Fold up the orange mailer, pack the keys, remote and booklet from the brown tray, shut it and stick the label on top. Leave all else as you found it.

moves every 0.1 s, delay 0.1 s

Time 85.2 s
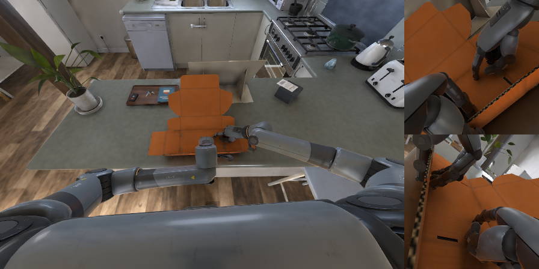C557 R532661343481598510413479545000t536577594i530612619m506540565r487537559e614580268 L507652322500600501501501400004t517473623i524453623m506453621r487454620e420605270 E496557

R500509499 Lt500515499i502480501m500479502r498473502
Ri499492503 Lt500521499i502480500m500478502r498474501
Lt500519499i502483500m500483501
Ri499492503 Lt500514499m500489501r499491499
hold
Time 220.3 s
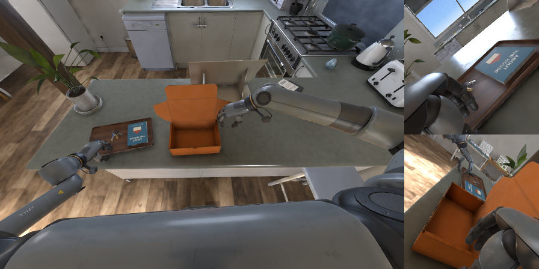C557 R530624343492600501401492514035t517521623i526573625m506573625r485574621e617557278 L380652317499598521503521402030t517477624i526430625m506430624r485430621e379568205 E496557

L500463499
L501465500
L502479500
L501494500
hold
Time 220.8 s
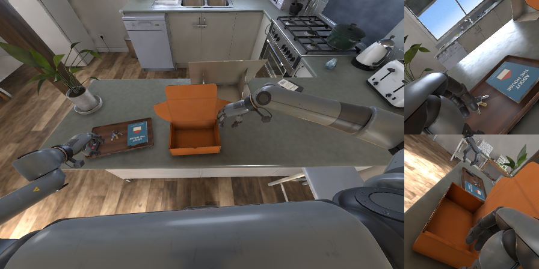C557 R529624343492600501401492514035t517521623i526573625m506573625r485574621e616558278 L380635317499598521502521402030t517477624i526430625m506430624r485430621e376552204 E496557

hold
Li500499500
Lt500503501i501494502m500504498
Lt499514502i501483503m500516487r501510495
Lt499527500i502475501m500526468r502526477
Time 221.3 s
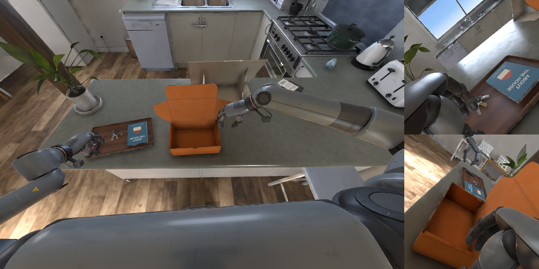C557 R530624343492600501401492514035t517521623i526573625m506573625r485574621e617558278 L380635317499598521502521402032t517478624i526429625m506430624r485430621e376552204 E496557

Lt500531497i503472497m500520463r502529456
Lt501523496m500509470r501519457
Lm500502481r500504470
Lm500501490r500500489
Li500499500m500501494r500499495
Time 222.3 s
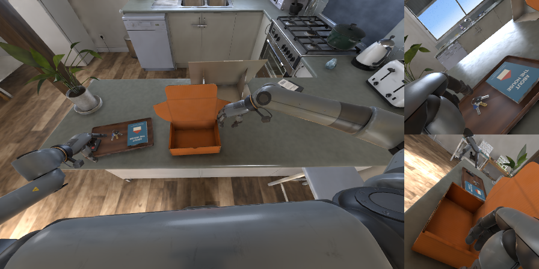C557 R530624343492600502401492514035t517521623i526573625m506573625r485574621e617557278 L380635317499598521502521402069t517511622i529395624m506456575r487460567e376552205 E496557

L495497524498516501500t500486493i499511501
L495497522499515501500t500487486i499512495
L494496519499513501500t500491487i499512490e498485535
Re500499500 L494495516499511501500t500497493i499511486
L495496514499510500500t500499500i500506494
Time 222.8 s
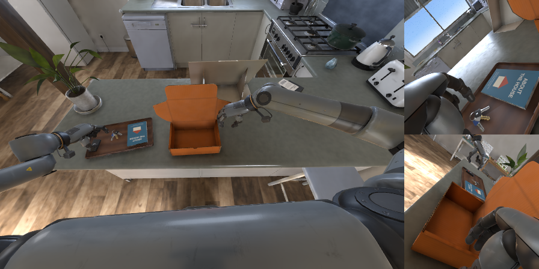C557 R530624343492600501401492514035t517521623i526573625m506573625r485574621e617557277 L378633328503598518475518405035t517487611i527415621m506456575r487460567e372540224 E496557

L495497514500510500500t500490498i499509500m500500498r500500498
L495497518499513500500t500498498i500502496m500499500r500499500
L495496524498516501500t500494499i499507497m500500499r500500499
L495498526498518501500t500504499i501494499m500500501r500500501
L495500526498518501500i500498498
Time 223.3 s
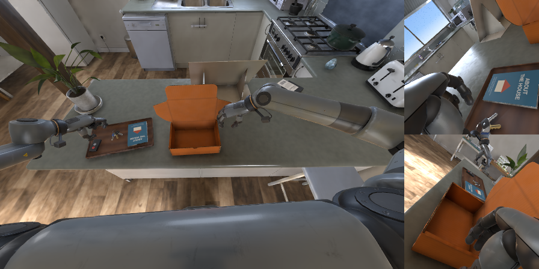C557 R530624343492600502401492514035t517521623i526573625m506573625r485574621e617558278 L375632338506599514453515413025t517482608i527425611m506456574r487459566e372544237 E496557

L495505526498518501500
L494510526498518501500t500502500
L495514524498516501500
L495517522499514501500
L495517518499512501500
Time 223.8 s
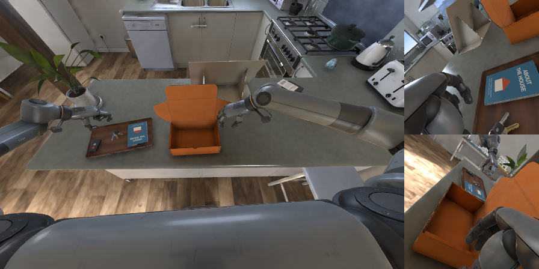C557 R530624343492600502401492514035t517521623i526573625m506573625r485574621e617558278 L373636352509599508427512433029t517485608i527423609m506456575r487460567e378560259 E496557

L497509510
L499502503500502501500
hold
hold
hold
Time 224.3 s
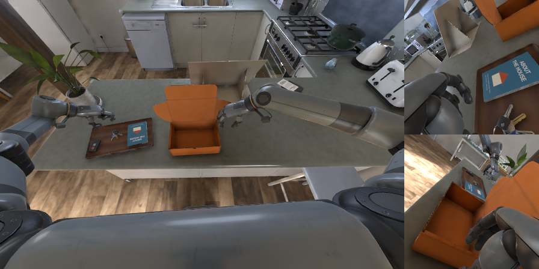C557 R529625343492600501401492514035t517521623i526573625m506573625r485574621e616558278 L372640357509599506419510442029t517485608i527423609m506456575r487460567e387568272 E496557

hold
hold
L499500500
hold
hold
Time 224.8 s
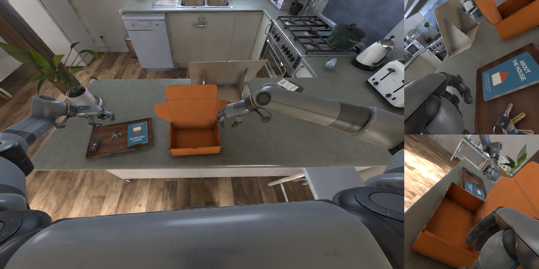C557 R529625343492600501401492514035t517521623i526573625m506573625r485574621e616558278 L371641356508599506419510442029t517485608i527423609m506456575r487460567e387568272 E496557

hold
hold
L502512493501500499500
L504524485502500497500
L504529482503499496500
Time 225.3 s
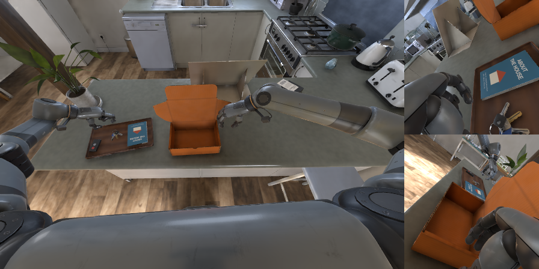C557 R529625343492600501401492514035t517521623i526573625m506573625r485574621e616558278 L372644354510599507419512442029t517485608i527423609m506456575r487460567e386569271 E496557

L504527484503499496500
L504525489
L503520496
L504512501500501501500
L505504504499501502500
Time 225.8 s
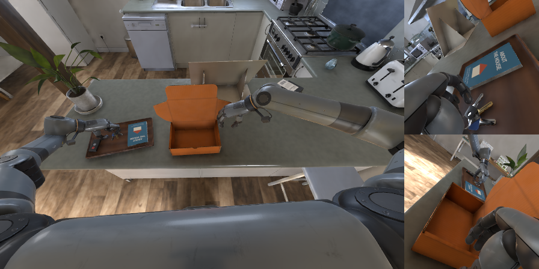C557 R530625343492600502401492514035t517521623i526573625m506573625r485574621e617558278 L374657349514599510420517442029t517485608i527423609m506456575r487460567e388577267 E496557

L504501504497500504500
L503502502495500507500
L502502501494500508500
L501502500495500507500
hold
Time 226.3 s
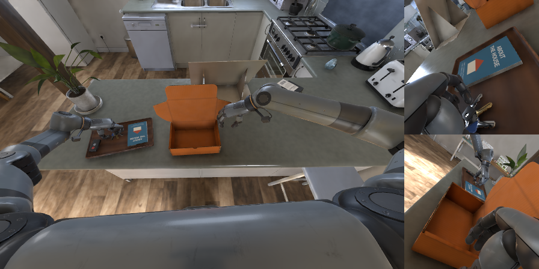C557 R530625343492600502401492514035t517521623i526573625m506573625r485574621e617558278 L376658350504600502419504442029t517485608i527423609m506456575r487460567e388575269 E496557

L500501499499500501500
Li500499501
hold
Lt500497500i500502501
Lt500495500i500505500
L500502500
Lt500499500i500502500
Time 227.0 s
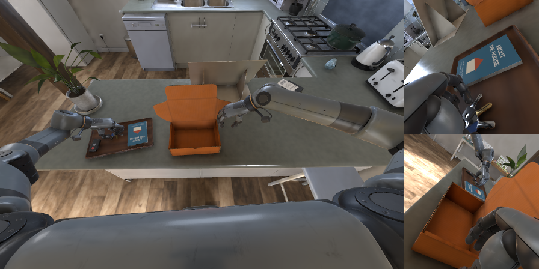C557 R529625343492600502401492514035t517521623i526573625m506573625r485574621e616558278 L375658350502600501419502442026t517483608i527424609m506456575r487460567e387574269 E496557

Lt501498499i500502499
Lt501497499i500503499m500500498r500500498
Lt501496499i500504499m500500497r500500497
Li500503500
Lt500497500m500500497r500500497
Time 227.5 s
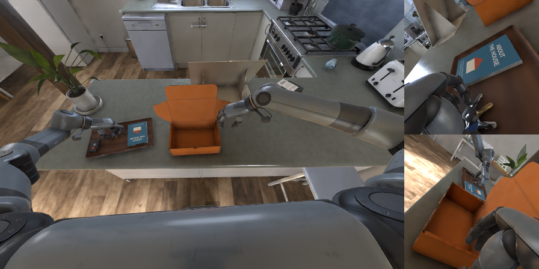C557 R530625343492600502401492514035t517521623i526573625m506573625r485574621e616558278 L375659350502600501419502442023t517481607i526427607m506456573r487460565e387574269 E496557

Lt500497500i500502501m500500497
Lt500497500r500499498
Lt500496499i500502500
hold
Li500502500
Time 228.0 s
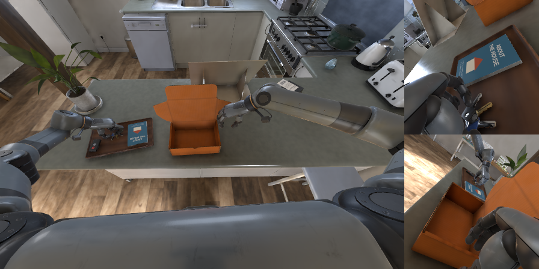C557 R529625343492600502401492514035t517521623i526573625m506573625r485574621e616558278 L375659350502600501419502441020t517479607i526430607m506456569r487459562e387574269 E496557

hold
hold
L500500500t501496500i500502501
L500499500
L500497500
L500494500t500496499i500502500
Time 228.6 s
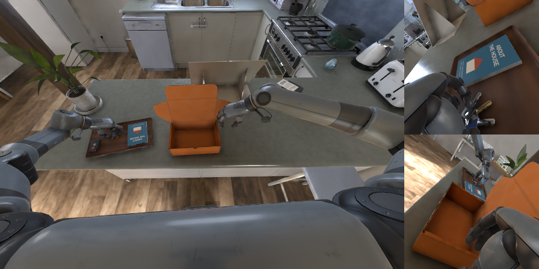C557 R530625343492600501401492514035t517521623i526573625m506573625r485574621e616558278 L375658350502600501419502442016t518477608i526432608m506456569r487459562e387573268 E496557

L500491500i500502500
L501488500t500497499i500503500m500500499r500500499
L500482500t500497499i500503499m500500498
L500479500t500496499i500504499r500500498
L500486500t500501501i500500501m500500507r500501506
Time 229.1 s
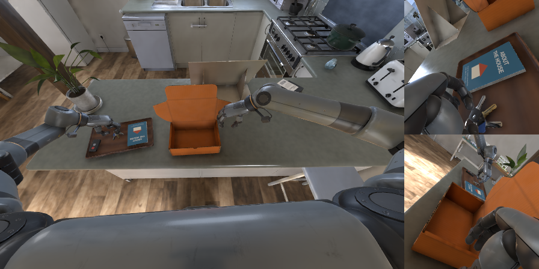C557 R530625343492600501401492514035t517521623i526573625m506573625r485574621e616558278 L375651350501600501419502441009t518472606i526436607m506456568r487459561e383569266 E496557

L501495500500500500500t500498502i500502502
Li500503502m500500506
Lt500497501
L500500500t500497500i500505500
Lt500497500i500505500
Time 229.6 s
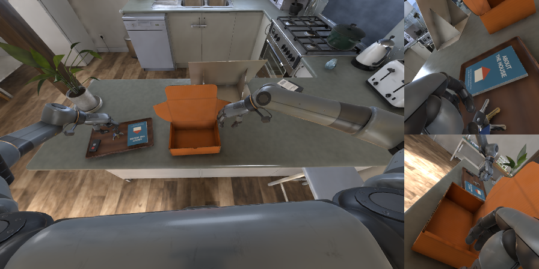C557 R530625343492600501401492514035t517521623i526573625m506573625r485574621e616558278 L376649350501600501419502441004t518469608i525440609m506456575r487460567e382566265 E496557

Lt500497500i500505500
Lt500497500i500505500
Lt500496500i500505500
Lt500496500i500505500
Lt499501500i500495500
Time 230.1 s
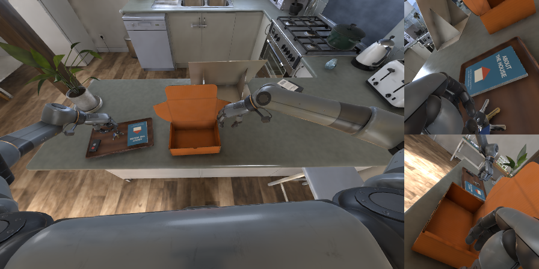C557 R530625343492600501401492514035t517521623i526573625m506573625r485574621e616558278 L376649350501600501419502441000t518464608i524447609m506456575r487460567e382566265 E496557

L500502499504500495500t499508500i501488500
L499504498507500490500t500514501i502483500
L498505498506500491500t500516500i502482500
L499505499504500494500t500514501i501485500
L500503499502500497500t500510501
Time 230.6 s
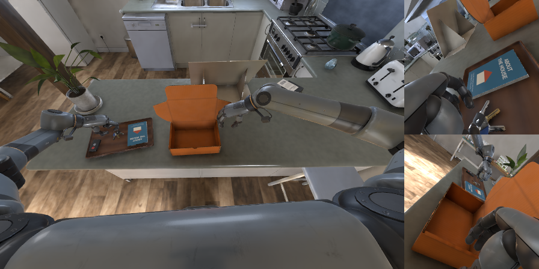C557 R530624343492600502401492514035t517521623i526573625m506573625r485574621e617558278 L376651350513599509420515442019t517478609i526429609m506456575r487460567e384571264 E496557

Lt500505499
hold
L500500500
hold
hold
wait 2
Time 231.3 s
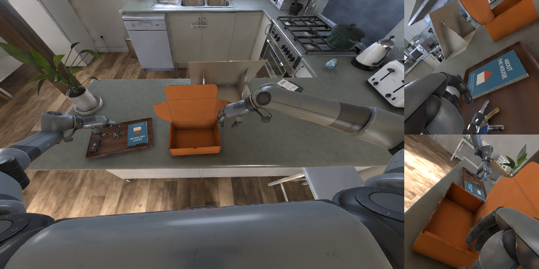C557 R530625343492600501401492514035t517521623i526573625m506573625r485574621e617558278 L376651350514599510420517442029t517485608i527422609m506456575r487460567e384573264 E496557

L501499500
L502499500
hold
hold
hold
L500508499
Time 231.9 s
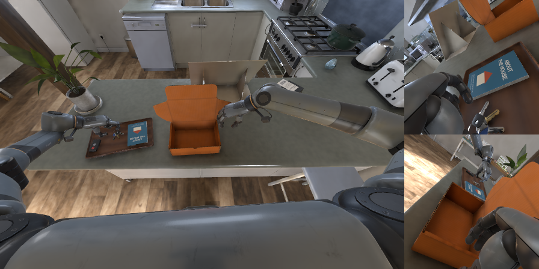C557 R530625343492600501401492514035t517521623i526573625m506573625r485574621e616558278 L376651350514598510420517442029t517485608i527422609m506456575r487460567e384572264 E496557

L501516499
L502517500
L500512500
L500507500
hold
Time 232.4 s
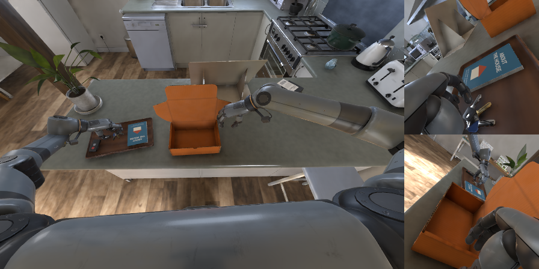C557 R530625343492600501401492514035t517521623i526573625m506573625r485574621e616558278 L376658349514598510420517442029t517485608i527422609m506456575r487460567e388577267 E496557

hold
L500501500
L500503500
hold
hold
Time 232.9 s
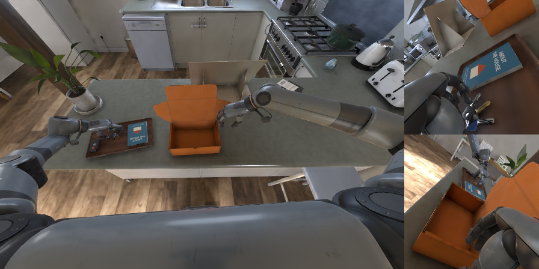C557 R529625343492600502401492514035t517521623i526573625m506573625r485574621e616558278 L376658350514599510420517442029t517485608i527422609m506456575r487460567e388578268 E496557

hold
L503502502500500501500
L505502503499500502500
L505503503497500503500
L505503503496500506500
L504504502495500507500
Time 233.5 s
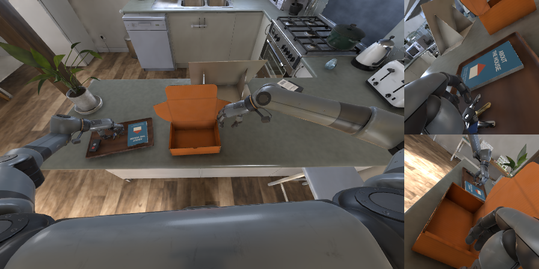C557 R530625343492600502401492514035t517521623i526573625m506573625r485574621e616558278 L377658351511599508420513442029t517485608i527422609m506456575r487460567e388577268 E496557

L501504500495500507500
L500503500t500501501
hold
hold
L500501499t500498500i500503500
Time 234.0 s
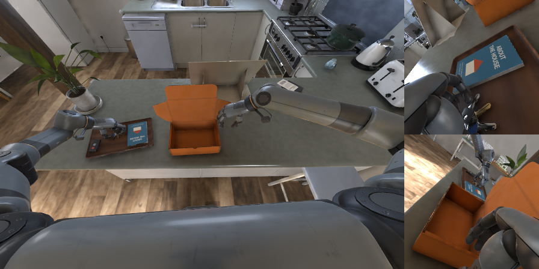C557 R529625343492600502401492514035t517521623i526573625m506573625r485574621e616558278 L378659351501600501419502441029t517485608i527422609m506456575r487460567e386573268 E496557

L500500499t500495500i500505500
hold
L500500500500500500500t500499500i500501500
Lt501497499i500503498m500500499r500500499
Lt501494499i500506498m500500497r500500497
Lt501492498i500508497
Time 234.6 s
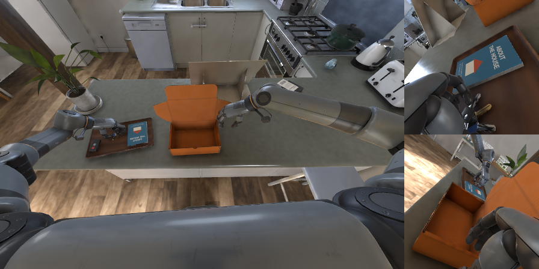C557 R530625343492600502401492514035t517521623i526573625m506573625r485574621e616558278 L378659351501600501419502441026t517483608i527425609m506456575r487460567e386573268 E496557

Lm500500497r500500497
Lt501491498m500500497r500500497
Li500507499m500500497r500500497
Lm500500497r500500497
Lm500500497r500500497
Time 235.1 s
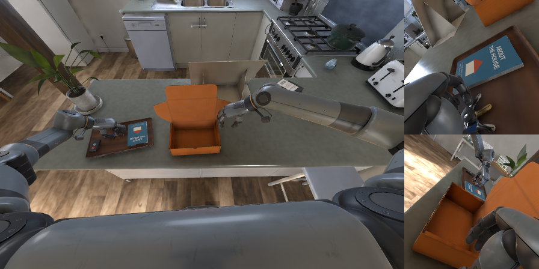C557 R530625343492600502401492514035t517521623i526573625m506573625r485574621e616558278 L378659351501600501419502441025t517482608i526426608m506456570r487460562e386573268 E496557

hold
Lm500500497r500499497
L500499500
L500497500
L500494501m500499498r500499499
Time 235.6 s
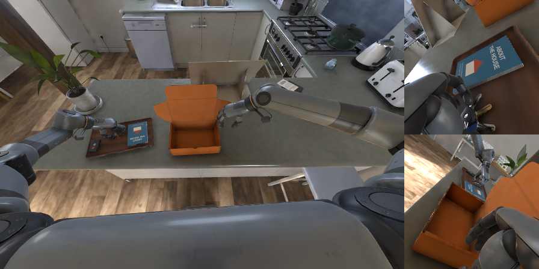C557 R530625343492600502401492514035t517521623i526573625m506573625r485574621e616558278 L378659351501600501419502442024t517482608i526426609m506456566r487459557e386573268 E496557

L500490500
L500487500
L500482499
L500479499
L500486500
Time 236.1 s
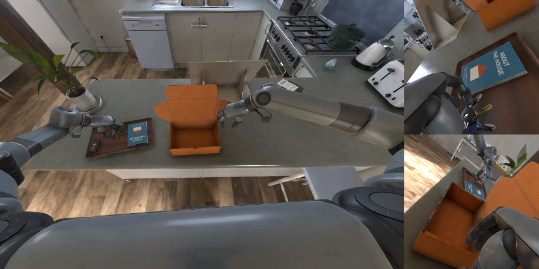C557 R530625343492600501401492514035t517521623i526573625m506573625r485574621e616558278 L378653351501600501419502441025t517482608i526426609m506455564r487458557e383569265 E496557

hold
L500499500
hold
R504500499 L503498499
R522501496501503503500 L519490493
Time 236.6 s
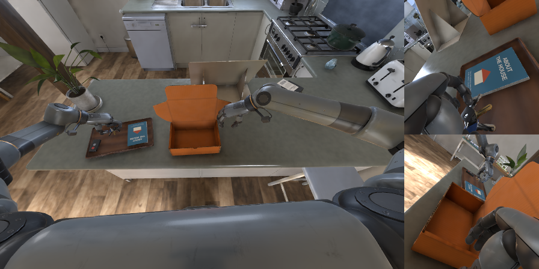C557 R530625343492600501401492514035t517521623i526573625m506573625r485574621e616558278 L378649350501600501419502442025t517482608i526426609m506455564r487458557e382566264 E496557

R542501493501505507500 L536481487
R552501490501506508500 L544475482500499500500
R554502490502506508500 L546475481
R552502492502506508500 L545477484499499500500
R548502494501506507500 L545480486
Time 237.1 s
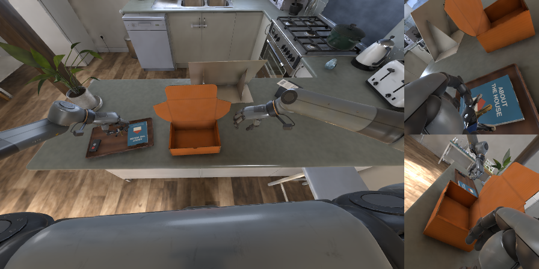C557 R550625340481598505404480522035t517521623i526573625m506573625r485574621e624550264 L395640345501600501420501441025t517482608i526426609m506455564r487458557e375554255 E496557

R528502497 L545483487
R509501499499501501500 L546486487500499499500
L548487488500499500500
L549490488499499500500
R499500500 L550493490
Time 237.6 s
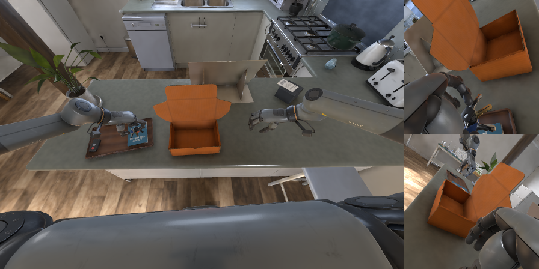C557 R563626338475597507407474527035t517521623i526573625m506573625r485573621e626546257 L421631337500600501421501439025t517482608i526426609m506455564r487458557e374545251 E496557

L551495491
L551496493500499500500
L551497495
Re500500501 L551498498e513499532
L548499501
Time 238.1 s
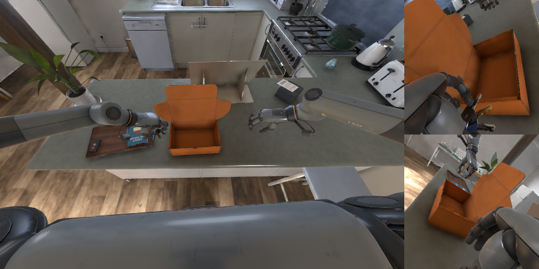C557 R563626338475597507407474527035t517521623i526573625m506573625r485573621e626546257 L449628333500600501422500438025t517482608i526426609m506455564r487458557e377543260 E496557

L535499502
L522500502
L515500501
Re500501500 L517500500499501500500e505517507
L517500501e501542497
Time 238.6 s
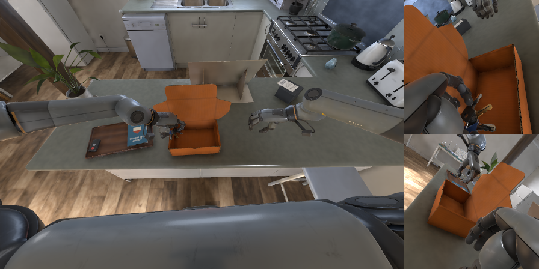C557 R563626338475597507407474527035t517521623i526573625m506573625r485573621e626546257 L467628334500600500422500438025t517482608i526426609m506455564r487458557e382544272 E496557

L517500502500500500500e502562488
L518500504e510569487
L531500507501499500500e528578493
L543500509e544573502
L549502509e551558507
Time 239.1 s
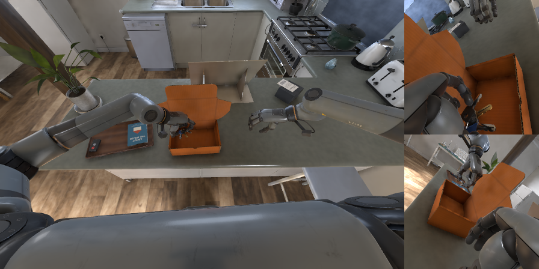C557 R563626338475597507407474527035t517521623i526573625m506573625r485573621e626546257 L479628336500600499421500438025t517482608i526426609m506455564r487458557e389577270 E496557

L547508508e549543507
L534520506e540534498
L520530503502500500500e529528490
L509536500e516519488
L502533500
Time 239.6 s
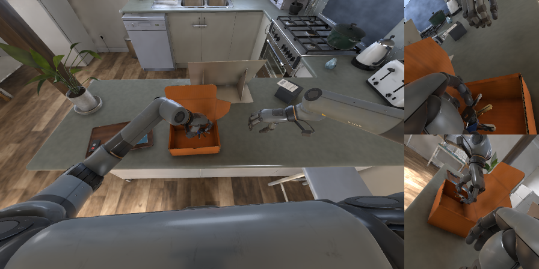C557 R563626338475597507407474527035t517521623i526573625m506573625r485573621e625546257 L498637339500600499422499437025t517482608i526426609m506455564r487458557e411600269 E496557

L500519500
hold
hold
hold
hold
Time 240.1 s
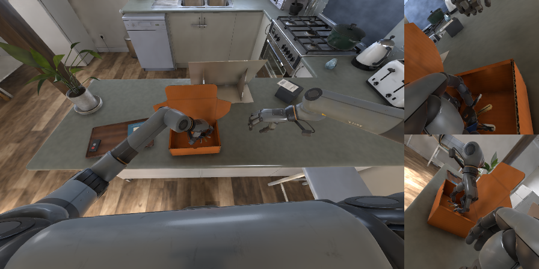C557 R563626338475597507407474527035t517521623i526573625m506573625r485573621e626546257 L499646339500600500422500437025t517482608i526426609m506455564r487458557e414603267 E496557

hold
hold
hold
L500511499
L499522499
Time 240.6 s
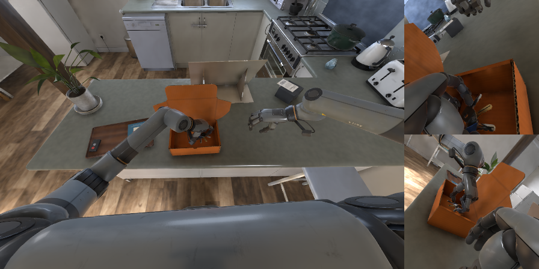C557 R563626338475597507407474527035t517521623i526573625m506573625r485573621e626546257 L499647339500600500422500437025t517482608i526426609m506455564r487458557e414603267 E496557

L499524500
L500520500
L500515500
L500511500
L500506500
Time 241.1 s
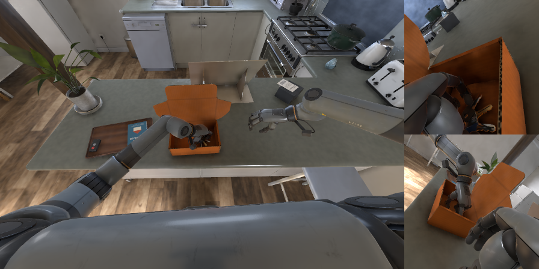C557 R563626338475597507407474527035t517521623i526573625m506573625r485573621e626546257 L499658339500600500422500437025t517482608i526426609m506455564r487458557e416605265 E496557

hold
hold
Lt502494499i500506499
Lt501498500i500502500
Lt500501500i500499500
Li500498500
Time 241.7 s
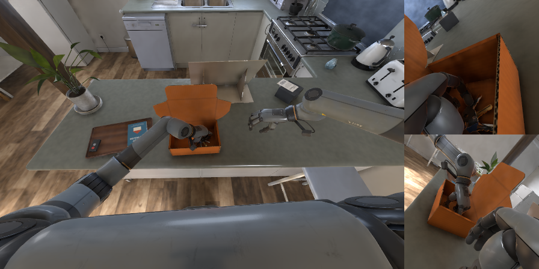C557 R563626338475597507407474527035t517521623i526573625m506573625r485573621e626546257 L499659339500600500422500438025t517482608i526426609m506455564r487458557e416606264 E496557

Lt499503500i500497500
Lt500506503i501494503m500501504r500501503
Lt500507505i500493505m500501507r500502506
Lt500505504m500502507r500502508
Lt500502502m500500506
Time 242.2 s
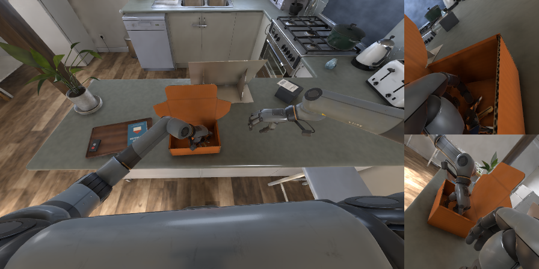C557 R563626338475597507407474527035t517521623i526573625m506573625r485573621e626546257 L499659339500600500422500438034t517488612i527419613m506456569r487459561e416606264 E496557

Lm500500505r500500504
hold
Lt501501501
Lr500500501
hold
L500499499
L500492499
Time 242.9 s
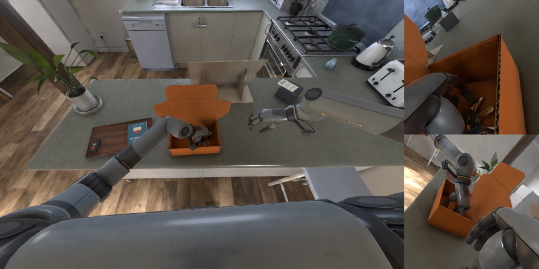C557 R563626338475597507407474527035t517521623i526573625m506573625r485573621e626546257 L499658339500600500422500438035t517489613i527418614m506457575r487460566e416605265 E496557

L500483500
L500470500
L500460499
L499454500
L496454499e499496505
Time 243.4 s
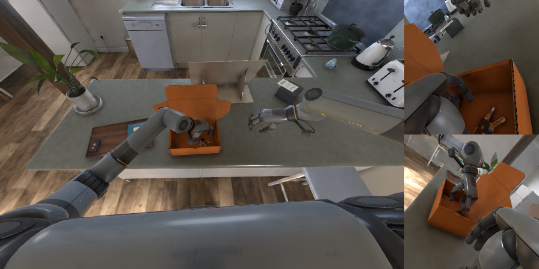C557 R563626338475597507407474527035t517521623i526573625m506573625r485573621e626546257 L499644339500600501422500437036t518490613i527418614m506457575r487460567e414603266 E496557

L483463496e493499495
L468474492
L458485489
L454492489
L454495489
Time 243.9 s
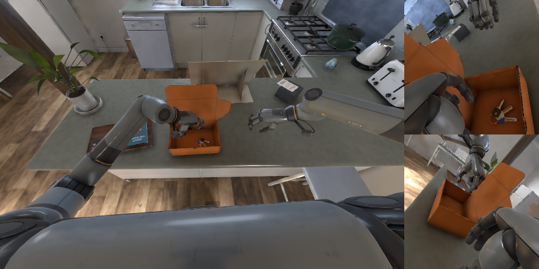C557 R563626338475597507407474527035t517521623i526573625m506573625r485573621e626546257 L484628335500600501422501437036t518490613i527418614m506457575r487460567e406601262 E496557

L454495489
L454495489
L457495489
L474497493
L491499498
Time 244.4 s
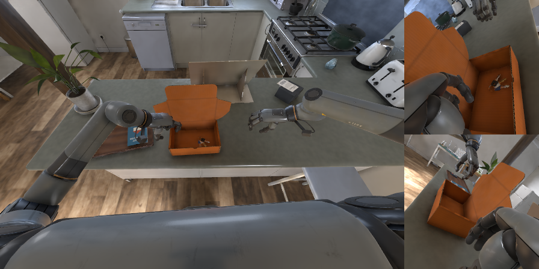C557 R563626338475597507407474527035t517521623i526573625m506573625r485573621e626546257 L460625329501600501422501437036t518490613i527418614m506457575r487460567e392596247 E496557

hold
hold
hold
hold
Li500499501m500500501
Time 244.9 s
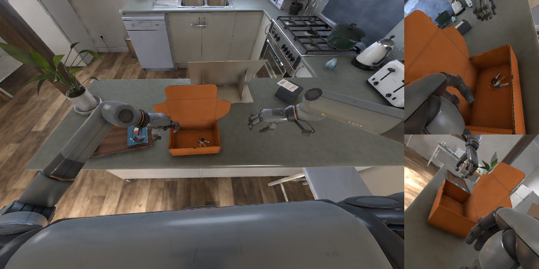C557 R563626338475597507407474527035t517521623i526573625m506573625r485573621e626546257 L459625329500600500422500437036t518490613i527418614m506457575r487460567e391595245 E496557

L500500500t499504505i500494507m500499512
Lt499512509i501485510m500486533
Lt500518508i502480507m500456546
Lt500518504i501484502m500442537
Lm500455517
